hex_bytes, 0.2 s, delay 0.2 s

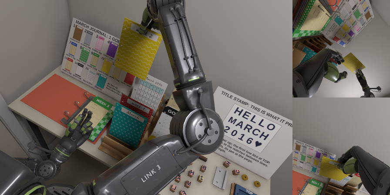R 57 348 564, -28 94 21, 48 -5 88, 0, tips 14 42 124, 25 51 126, 5 53 125, -10 42 56, -22 41 51. L -114 621 384, 37 -84 40, -33 -52 -79, 31, tips 15 -24 124, 24 -70 125, 7 -70 125, -10 -40 66, -21 -40 59. Base. Camera 824, 15 77 62, 98 -19 0

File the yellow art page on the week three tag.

8AA66997C94983A866FFF800800800800800800800800800800800800800800800800800800800800800AB0800800800800800800800800800800800800800800800800800800
